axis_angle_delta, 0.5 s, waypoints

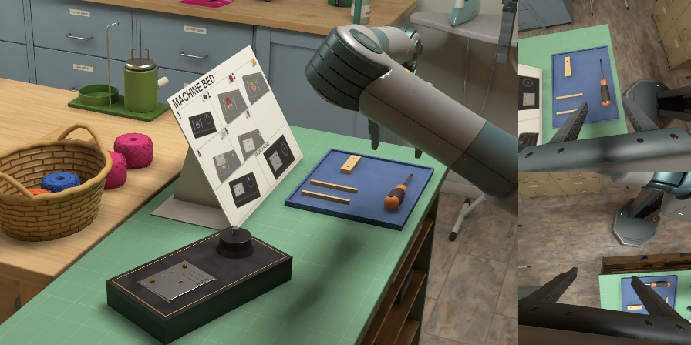R 364 -338 295, 0 0 -100, 0 100 0, 128. L 458 38 161, 8 -37 -93, -98 -20 0, 80. Base. Camera -193 1541 843, 50 -76 -42, -83 -56 3

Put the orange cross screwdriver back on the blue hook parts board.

done
